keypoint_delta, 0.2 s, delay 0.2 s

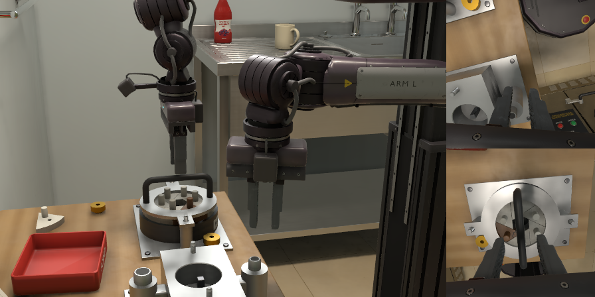R -81 358 963, 0 100 0, -22 0 97, 42. L 62 369 753, 0 100 0, 99 0 -12, 21. Base. Camera 490, 0 32 95, 100 0 0

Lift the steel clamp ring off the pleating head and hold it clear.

R499530500497500512503500488 L500500500 B500500500
